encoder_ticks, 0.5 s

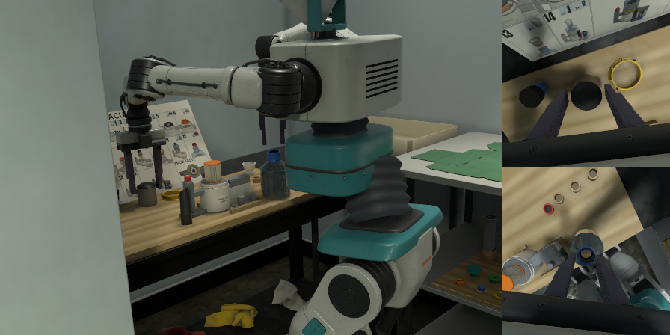R joints 113 35 -99 128 -72 82 -37, 309 -103 186, 0 0 -100, -79 -61 0, 40. L joints 96 15 -114 57 108 -75 17, 593 137 73, 0 0 -100, -38 -93 0, 67. Torso joints 294. Base. Camera -576 1148 512, 59 -76 -25, -80 -60 -6
3336,2443,922,3510,1228,2980,1627,40,3143,2218,753,2699,3271,1195,2236,67,294,0,0,2048

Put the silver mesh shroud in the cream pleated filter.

3336,2443,922,3510,1227,2980,1627,40,3140,2215,740,2699,3277,1209,2235,27,294,0,0,2048
